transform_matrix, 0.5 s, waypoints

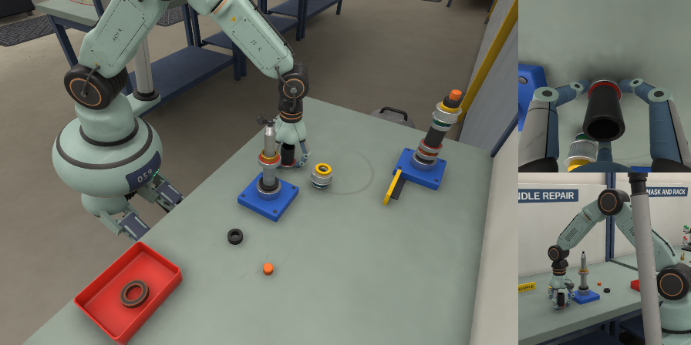R 458 173 15, -1 1 -100, 46 89 0, 50, tips 0 -33 146, 28 16 146, -28 17 147. Base. Camera 708 -458 597, -35 64 -68, 88 48 0
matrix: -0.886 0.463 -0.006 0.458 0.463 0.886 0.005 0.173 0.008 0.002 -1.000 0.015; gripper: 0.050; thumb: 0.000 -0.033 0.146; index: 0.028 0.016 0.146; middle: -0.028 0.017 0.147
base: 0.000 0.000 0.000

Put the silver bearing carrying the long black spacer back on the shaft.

matrix: -0.886 0.463 0.000 0.458 0.463 0.886 0.002 0.173 0.001 0.001 -1.000 0.050; gripper: 0.032; thumb: 0.000 -0.009 0.136; index: 0.000 -0.001 0.131; middle: 0.000 0.000 0.131
